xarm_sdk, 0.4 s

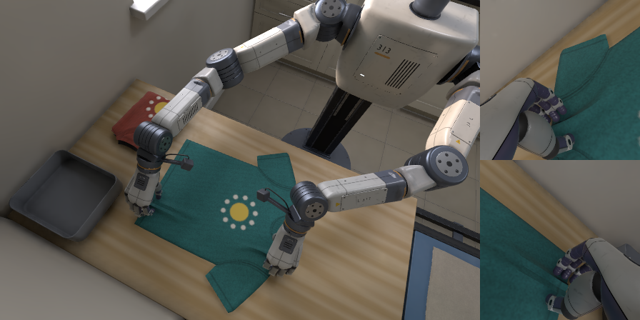R 732 -464 817, 3 0 -100, 100 5 3, 30, tips 15 23 125, 21 67 126, 4 69 125, -12 67 122, -28 69 109. L 712 -93 817, 3 0 -100, -100 -5 -3, 28, tips 15 -23 125, 21 -68 126, 4 -64 126, -12 -67 122, -28 -69 109. Base. Camera 848 -182 1551, -44 -14 -89, -43 90 7
right.set_servo_cartesian([731.8, -463.8, 816.8, 178.4, -0.2, 93.0])
right.set_gripper_position(265)
right.move_thumb(14.7, 23.0, 124.7)
right.move_index(20.9, 66.8, 125.6)
right.move_middle(4.2, 69.2, 125.5)
right.move_ring(-12.4, 66.8, 121.8)
right.move_little(-27.5, 68.5, 109.1)
left.set_servo_cartesian([712.0, -92.5, 816.8, -178.2, 0.0, -87.2])
left.set_gripper_position(247)
left.move_thumb(15.3, -23.4, 124.7)
left.move_index(20.9, -68.3, 125.7)
left.move_middle(4.2, -64.4, 125.7)
left.move_ring(-12.4, -66.8, 121.7)
left.move_little(-27.6, -68.5, 109.1)
base.move(0.0, 0.0, 0.0)

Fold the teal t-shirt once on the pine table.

right.set_servo_cartesian([732.4, -464.3, 813.3, 178.5, -0.2, 93.0])
right.set_gripper_position(118)
right.move_thumb(14.7, 31.5, 124.8)
right.move_index(20.9, 57.5, 125.7)
right.move_middle(4.2, 59.5, 125.6)
right.move_ring(-12.4, 58.2, 121.8)
right.move_little(-27.6, 60.4, 109.1)
left.set_servo_cartesian([713.2, -92.3, 814.0, -178.2, 0.1, -87.2])
left.set_gripper_position(96)
left.move_thumb(15.3, -31.9, 124.3)
left.move_index(20.9, -58.2, 125.0)
left.move_middle(4.2, -54.7, 125.3)
left.move_ring(-12.4, -58.7, 121.8)
left.move_little(-27.7, -60.4, 109.1)
